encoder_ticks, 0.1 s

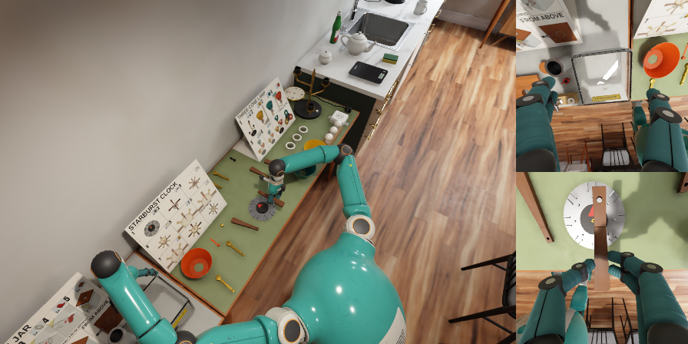R joints 126 75 -77 112 106 -92 144, 480 -182 117, 0 1 -100, 21 -98 -1, 16, tips 0 -18 145, 12 15 146, -12 16 147. L joints 157 88 -104 63 -73 114 -84, 519 480 291, 0 0 -100, 0 -100 0, 126, tips 0 75 145, 12 -74 147, -12 -74 147. Torso joints 324. Base. Camera 34 411 1298, 41 -44 -80, -73 -68 0
3483,2900,1176,3318,3259,1002,3682,16,0,-18,145,12,15,146,-12,16,147,3839,3055,864,2765,1214,3341,1091,126,0,75,145,12,-74,147,-12,-74,147,324,0,0,2048

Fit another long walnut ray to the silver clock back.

3444,2930,1171,3438,3229,1053,3764,1,0,-7,141,12,8,144,-12,6,143,3840,3055,864,2766,1214,3341,1091,126,0,75,145,12,-74,147,-12,-74,147,324,0,0,2048
